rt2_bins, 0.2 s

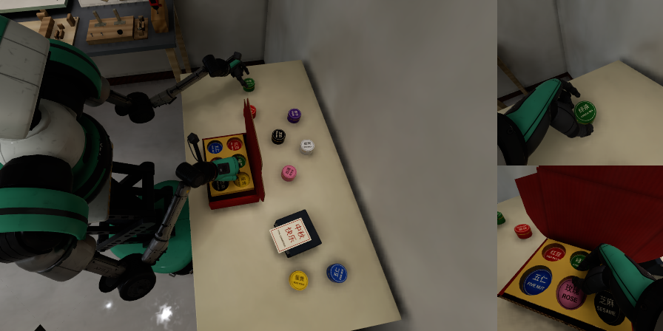R 460 -2 92, 2 46 -89, 100 -3 0, 3, tips 15 34 124, 16 59 126, 6 44 65, -10 42 57, -21 41 52. L 609 426 60, 55 -15 -82, -26 -97 1, 44, tips 15 -6 124, 15 -88 125, 6 -44 74, -10 -40 67, -22 -39 60. Base. Camera 455 -387 854, 9 43 -90, 98 -19 1

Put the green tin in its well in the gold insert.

0 130 127 108 128 128 126 255 128 128 128 128 128 128 128 128 128 128 128 128 128 128 128 131 127 115 128 128 128 156 128 126 128 128 130 128 128 128 128 128 128 128 128 128 128 128 128 128
